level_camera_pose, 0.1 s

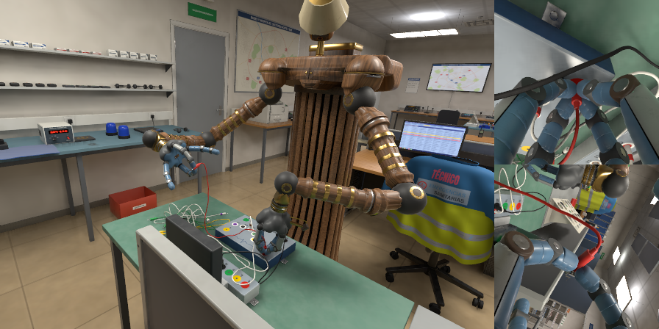R -185 326 940, 78 25 -58, -8 -88 -48, 4, tips 0 -12 163, 115 0 177, -1 12 163, -116 0 177. L 100 594 826, -18 98 7, 50 15 -85, 5, tips 0 13 178, 12 -1 178, 0 -12 178, -12 1 177. Base. Camera 661, 2 30 95, 100 -5 0
R454581485578525442492412452004t500500500i500500500m500500500r500500500 L525649457482598507550515415005t500500500i500500500m500500500r500500500 B500500500

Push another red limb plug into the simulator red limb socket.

R454581485578525442492412452000t500514488m501477479 L525651457483598508550515415000t500478485i467501475m500533475r532499476
